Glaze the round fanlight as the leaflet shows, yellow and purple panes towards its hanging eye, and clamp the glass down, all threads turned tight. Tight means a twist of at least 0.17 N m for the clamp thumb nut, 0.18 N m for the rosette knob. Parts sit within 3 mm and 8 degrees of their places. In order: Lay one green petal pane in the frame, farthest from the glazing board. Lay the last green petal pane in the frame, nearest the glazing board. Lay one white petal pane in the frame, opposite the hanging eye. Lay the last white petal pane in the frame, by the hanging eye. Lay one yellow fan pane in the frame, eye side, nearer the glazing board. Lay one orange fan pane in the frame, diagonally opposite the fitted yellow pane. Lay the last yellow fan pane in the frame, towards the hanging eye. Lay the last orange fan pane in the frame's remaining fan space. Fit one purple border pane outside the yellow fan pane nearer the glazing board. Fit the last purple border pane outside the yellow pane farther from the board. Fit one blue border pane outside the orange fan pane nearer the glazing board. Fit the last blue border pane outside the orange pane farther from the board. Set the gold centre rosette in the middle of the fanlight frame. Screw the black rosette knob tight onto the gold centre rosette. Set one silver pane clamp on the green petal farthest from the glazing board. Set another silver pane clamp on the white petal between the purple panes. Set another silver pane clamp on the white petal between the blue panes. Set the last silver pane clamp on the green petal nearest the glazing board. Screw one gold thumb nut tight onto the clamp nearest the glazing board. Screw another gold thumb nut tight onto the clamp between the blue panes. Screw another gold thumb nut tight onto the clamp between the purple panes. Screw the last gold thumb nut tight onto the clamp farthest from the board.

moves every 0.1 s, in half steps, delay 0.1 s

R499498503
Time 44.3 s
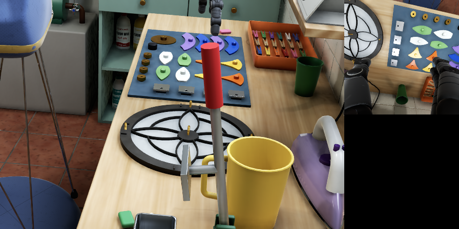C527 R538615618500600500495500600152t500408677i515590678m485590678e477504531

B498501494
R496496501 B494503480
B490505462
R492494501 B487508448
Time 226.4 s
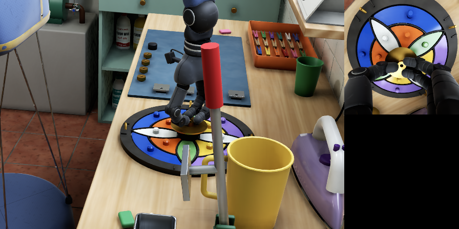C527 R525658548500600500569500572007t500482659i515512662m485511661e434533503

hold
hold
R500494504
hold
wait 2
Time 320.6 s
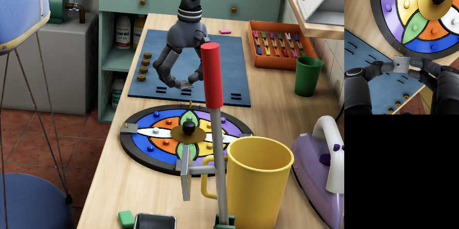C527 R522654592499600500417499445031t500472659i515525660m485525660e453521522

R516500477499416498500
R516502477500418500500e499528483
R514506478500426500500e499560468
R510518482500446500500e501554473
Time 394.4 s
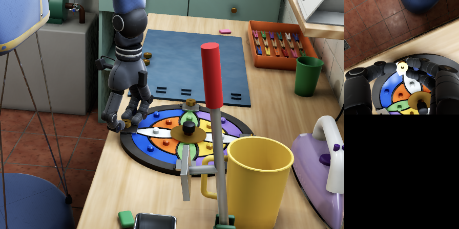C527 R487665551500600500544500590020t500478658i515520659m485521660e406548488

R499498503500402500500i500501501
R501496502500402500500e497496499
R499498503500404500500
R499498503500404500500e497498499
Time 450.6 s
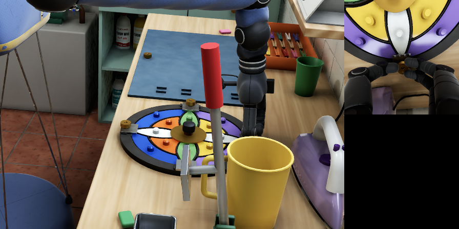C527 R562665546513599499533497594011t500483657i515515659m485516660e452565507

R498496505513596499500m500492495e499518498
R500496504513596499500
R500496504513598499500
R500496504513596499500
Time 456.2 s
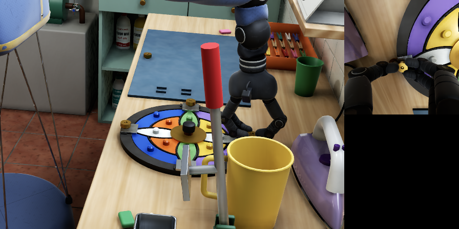C527 R563664546514599499412513546011t500482658i515516659m485515660e453557509

R497500503514602498500m500491493
R497500503514600498500
R497500503515600500500e501526497
R497500503515600500500t500512494i500491497m500489492
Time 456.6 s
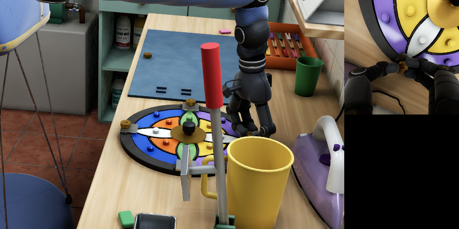C527 R562665545513599498466506594011t500483657i515517658m485516661e452562508

R498498505514600498500
R500498504514602498500
R500498504514602498500e498524496
R500498504512602497500
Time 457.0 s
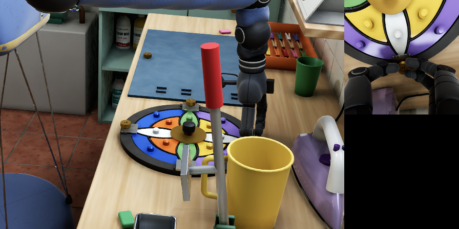C527 R562665546512599499529497596011t500483656i515517659m485517662e452566507

R502498505512602497500t500510496i500490496m500487490
R502498505514600496500e499522498
R503498503514602496500
R503498503512602497500
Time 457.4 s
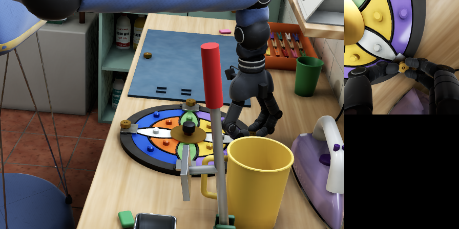C527 R561665546512599499590490543012t500483657i515516659m485518661e452570507

R503496501512598497500i500493497m500485490
R502494499510580498500t500512495m500484490
R501494497506544499500i500499500e499506498
hold
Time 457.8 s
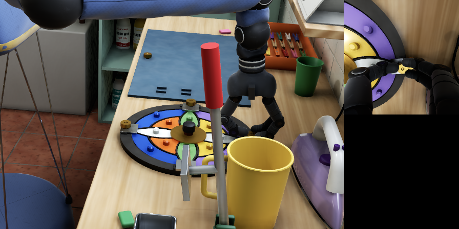C527 R562665547512599499598488483008t500483657i515509657m485518660e452574507

hold
Ri500501502m500483490
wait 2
Rt500507497i500501500m500490494
Rt500501500i500500499m500499500
Rt500499500i500501500m500501500
Rt500497500i500503500m500502500
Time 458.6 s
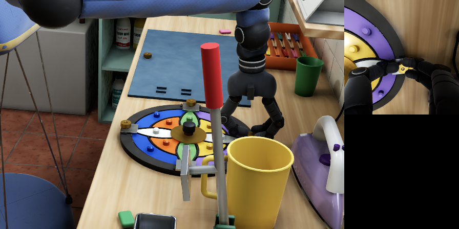C527 R562665547512599500597488481009t500482658i515509657m485519660e452573507

Rt500497499i500505500m500503499
Rt500495499i500511501m500505499
R497498499500502500500t500495500i500513503m500504499
R497498499t500497501i500515505m500501500
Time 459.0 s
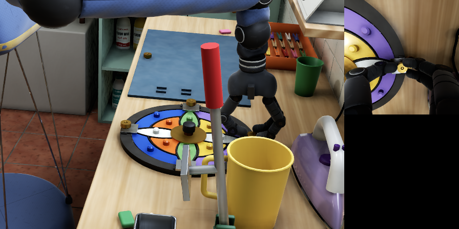C527 R562665547513599499597488481016t500478658i515512656m485522660e452573507

Rt500500501i500514505m500499500
Ri500504502
Ri500498500
hold
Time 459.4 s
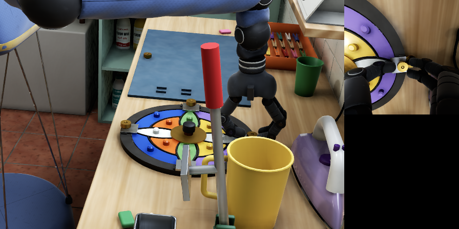C527 R562665546512599499597488480026t500476658i515526660m485523660e452573507

hold
hold
R499486503t500498500i500501500m500502500e500490500
R497474503e501476502
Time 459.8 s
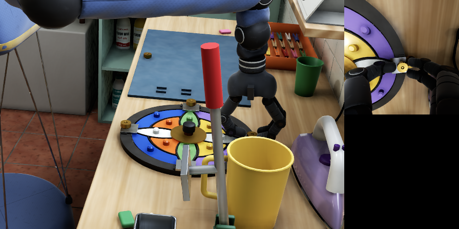C527 R562665546513599499597488480024t500476659i515523660m485523660e452573507

R495458509500496500500t500498500e502460504
R490450518499488503500i500501500e507442510
R479452545497468508500e519426522
R467464572496446515500e530410537
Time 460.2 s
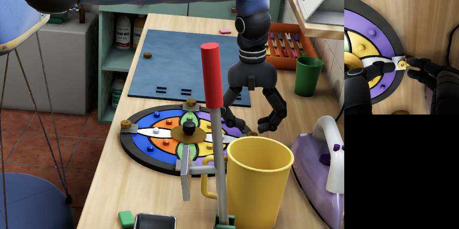C527 R561658548512599500598488484027t500474659i515524660m485525660e452564507

R455476595497428517500e536390552
R447484605498418516500e533386558
R442486610498414510500e523416547
R440488610500412504500e517452532
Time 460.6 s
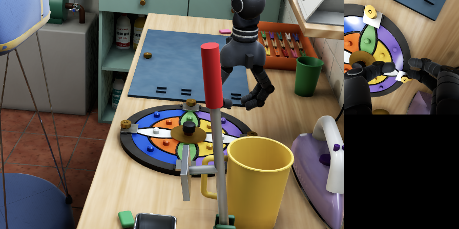C527 R553653566502600500595498532028t500474658i515524660m485525660e458542517

R439488609502414504500e516472526
R442488610501414502500e519478527
R444490613501414502500e522478529
R443490616503414501500e525478535
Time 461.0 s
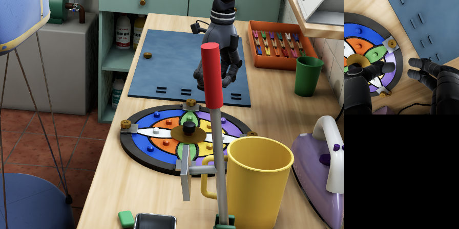C527 R540651588500600499557501582028t500474658i515524660m485525660e461532523

R442492614503414501500e528480538
R441496612501414502500e532482542
R442500614501412502500e537482549
R444504613503414501500e537484553
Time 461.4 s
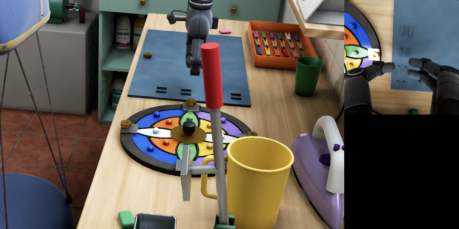C527 R528650612501600499497501600028t500474658i515524660m485525660e467526532

R444504613503414501500
R443506611501414502500
R443506611501414502500e549510559
R443506611503414501500e547510564
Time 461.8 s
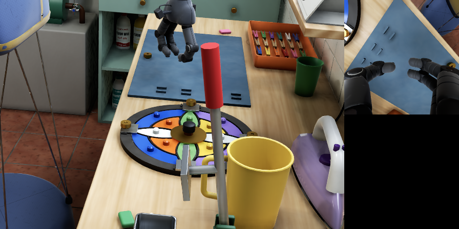C527 R516651635500600499438501578028t500474658i515524660m485525660e476522546

R442506610503416501500e545498574
R441506612503416501500e543492586
R446510604501422502500e542500584
R454516589503432501500e535504577
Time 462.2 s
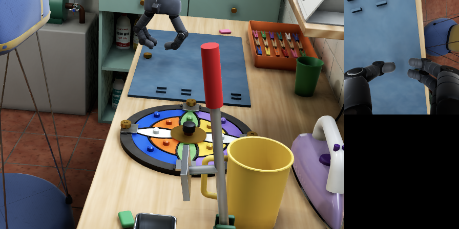C527 R504653659500600499403501526028t500474658i515524660m485525660e486521564

R468526561503454501500e528514553
R484534532502476499500
R492532512502490499500
R497522503
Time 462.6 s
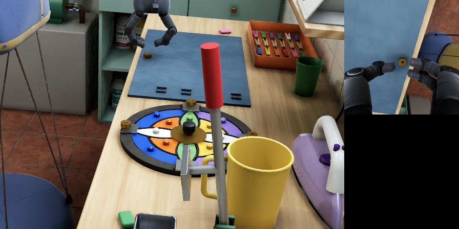C527 R497659672500600499400500490028t500474658i515524660m485525660e492522577

hold
hold
R499498503
hold
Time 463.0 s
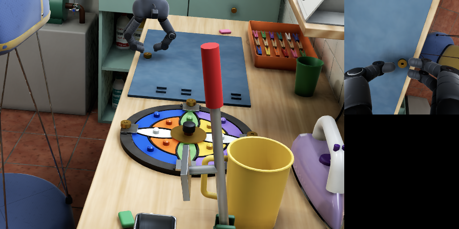C527 R497662672500600500401500489028t500474658i515524660m485525660e494525578

hold
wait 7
R498504501
R496508502
R497514503
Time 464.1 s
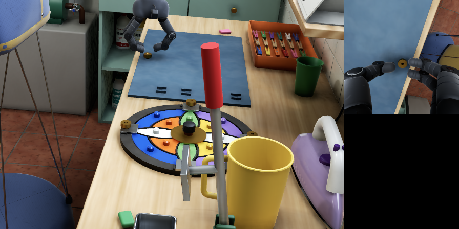C527 R497662672500600500401500489028t500474658i515524660m485525660e494525577

R498518505
R497518503
R496514502
R498508501
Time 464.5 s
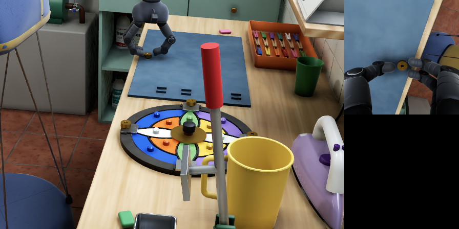C527 R497666673500600500401500489028t500474658i515524660m485525660e495528578

R499504503
hold
hold
Rt500504500i500496500m500496500
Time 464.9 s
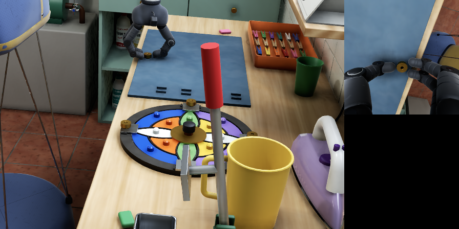C527 R497668673500600500401500489028t500474658i515524660m485525660e496530578

Rt500505500i500495500m500495500
Rt500505500i500495500
Rt500503500i500495500m500495500
Rt500503500i500495500m500495500
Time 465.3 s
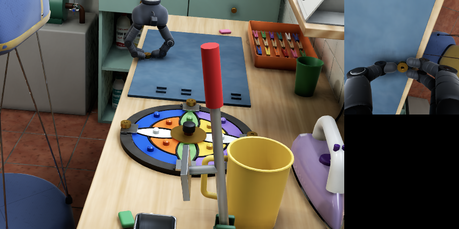C527 R497668673500600500401500489019t500479658i515520660m485520660e496530578

Ri500495500m500495500
Rt500498500i500500499m500499500
Rt500500499i500499499
Rt500502498i500498499m500498499
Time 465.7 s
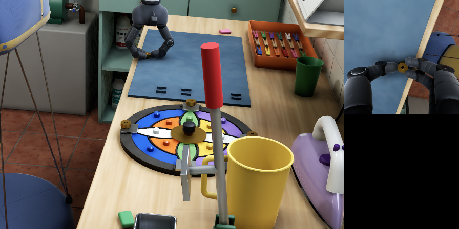C527 R497668673500600500401500489015t500479659i515517660m485517660e496530578

Rt500504498i500497499m500497498
hold
Rt500504498i500496498m500496498
Rt500504499
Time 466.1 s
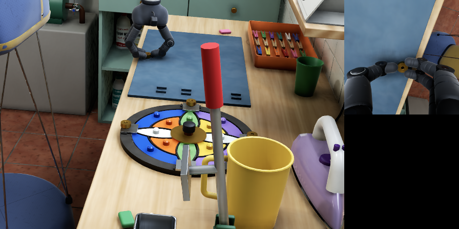C527 R497668673500600500401500489013t500480658i515516660m485517659e496530578

hold
hold
R499496503m500496499
R499492503
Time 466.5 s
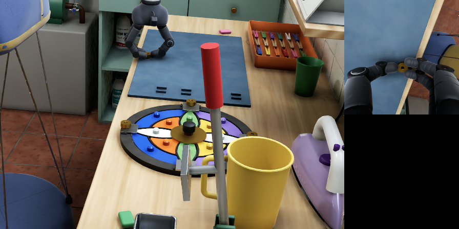C527 R497668673500600500401500489012t500481658i515515659m485516659e496530578

R498480501
R498466501
R498452496500498500500e481466487
R501446488498496501500e475460478
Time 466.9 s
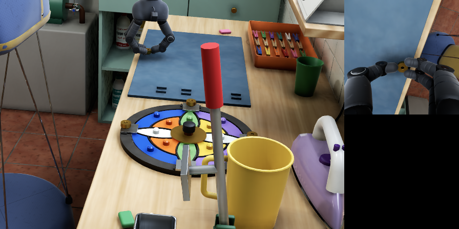C527 R497663672501600500401501489012t500481658i515515659m485516660e494527578

R505450463500488500500e466466454
R509464432501480502500e457476425
R515476401501472502500e447486401
R518486384498468501500e441494393
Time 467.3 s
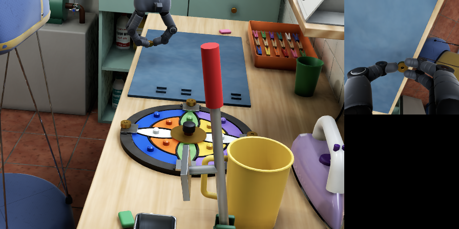C527 R498654662500600501402500478012t500481658i515515659m485516660e487519568

R518490375498466501500e433496392
R517490378500464500500e430498398
R517490378499464498500e425500402
R518490375497464499500e425504407
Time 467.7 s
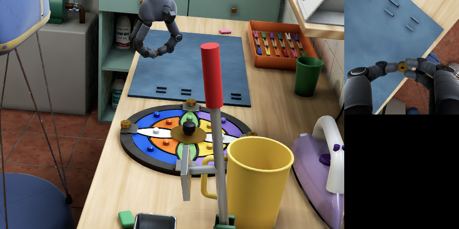C527 R503652635500600501411500454012t500481658i515515659m485516660e473518546

R518490375497464499500e424506414
R518488375498464501500e423504421
R518490375498464501500e423506427
R519490377497464499500e426510433
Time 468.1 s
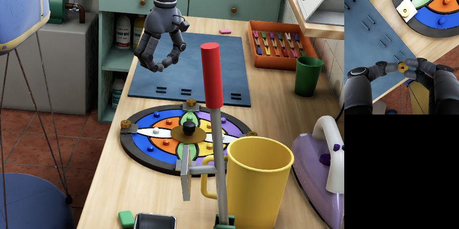C527 R507650608500600501427500432012t500481658i515515659m485516660e456518527

R517494378497464499500e430526433
R518498375497464499500e432548428
R519504377497466499500e436546437
R521506376497466499500e444532453
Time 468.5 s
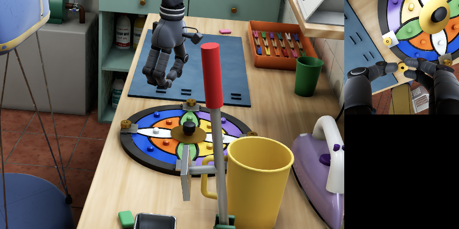C527 R511650581500600501448501415012t500481658i515515659m485516660e441524511

R520504379497464499500e449518464
R518502375497464499500e450516468
R518504375497464499500e456518471
R519506377497464499500e466516478
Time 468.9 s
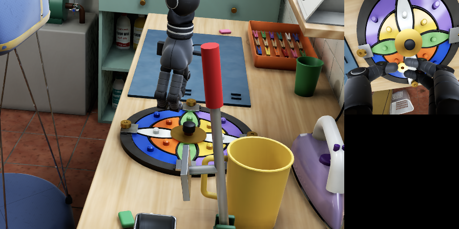C527 R515652554500600501471501404012t500481658i515515659m485516660e428529502

R520504375497464499500e469534475
R519504377497466499500e472542473
R517506383497466499500e483532481
R518510393497468499500e491516491
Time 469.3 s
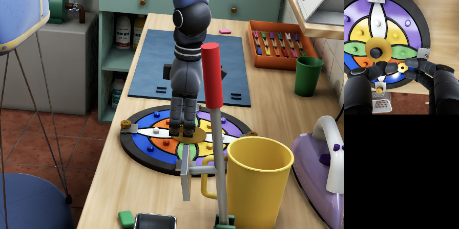C527 R519654527500600501497501400012t500481658i515515659m485516660e421535497

R513518422497476499500e500516496
R508524450497486499500e505516498
R504524479497494499500e509512500
R500518496
